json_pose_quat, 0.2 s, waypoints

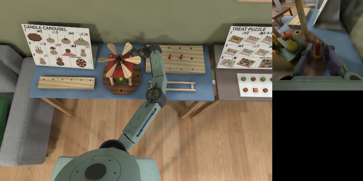R 854 3 60, -7 89 -46, 100 8 0, 28. Base. Camera 215 -109 1236, 33 1 -94, 2 -100 0
{"arm": {"position": [0.854, 0.003, 0.060], "rotation": [0.381, -0.577, -0.629, -0.354], "gripper": 0.028}, "base": [0.000, 0.000, 0.000]}

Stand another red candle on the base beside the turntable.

{"arm": {"position": [0.854, -0.007, 0.065], "rotation": [0.379, -0.578, -0.631, -0.353]}}
